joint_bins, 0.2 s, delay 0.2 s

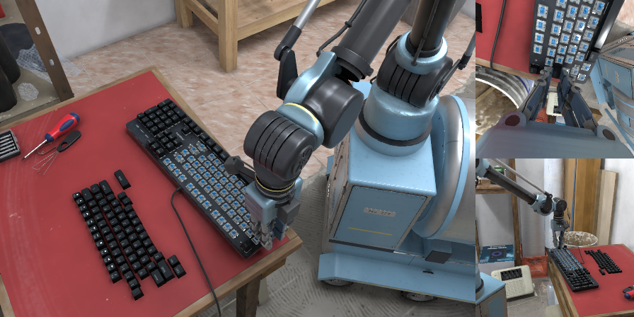R joints -60 12 124 0 89 -81, 544 490 50, 0 0 -100, -63 -78 0, 19. Camera 533 871 763, 11 -60 -79, -98 -19 1

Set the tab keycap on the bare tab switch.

128 127 125 128 128 128 42
